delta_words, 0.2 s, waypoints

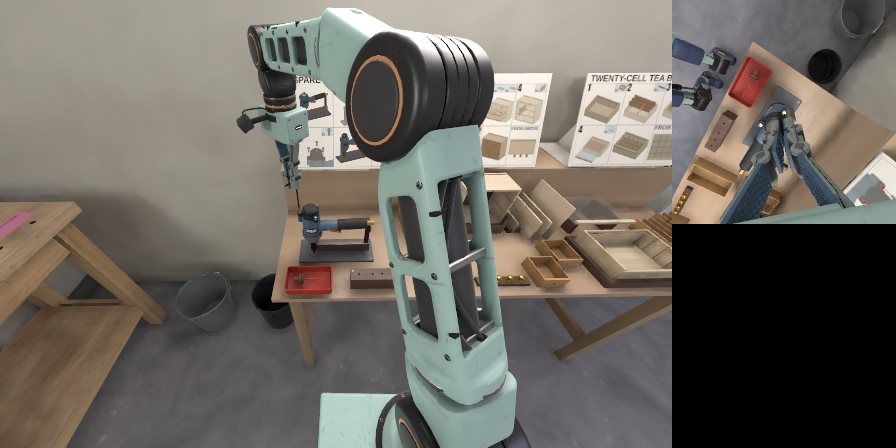R -111 353 521, 1 100 -1, -75 1 66, 3. Base. Camera 1472, 0 70 72, 100 0 0

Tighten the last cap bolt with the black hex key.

R right 4 up 11 near 2 ccw 28 close 3 B500500500
